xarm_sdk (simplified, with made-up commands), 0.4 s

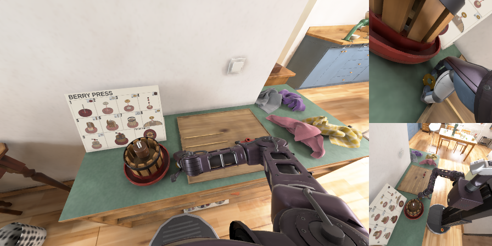R 391 -39 798, 0 0 -100, 95 31 0, 18, tips 14 18 91, 14 59 91, 5 37 56, -8 34 50, -18 34 45. Base. Camera 128 -17 1384, 67 -13 -73, -19 -98 0
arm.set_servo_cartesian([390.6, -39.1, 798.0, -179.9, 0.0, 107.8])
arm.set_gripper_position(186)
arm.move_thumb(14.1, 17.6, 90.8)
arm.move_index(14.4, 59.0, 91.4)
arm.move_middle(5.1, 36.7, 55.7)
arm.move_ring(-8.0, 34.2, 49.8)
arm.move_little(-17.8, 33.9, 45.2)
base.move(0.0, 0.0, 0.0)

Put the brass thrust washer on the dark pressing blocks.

arm.set_servo_cartesian([390.6, -38.1, 810.4, -179.8, 0.0, 108.0])
arm.set_gripper_position(29)
arm.move_thumb(13.9, 20.2, 89.6)
arm.move_index(15.0, 54.9, 90.6)
arm.move_middle(5.1, 36.7, 55.4)
arm.move_ring(-8.1, 34.4, 49.6)
arm.move_little(-17.5, 33.9, 45.0)
base.move(0.0, -0.1, 0.0)
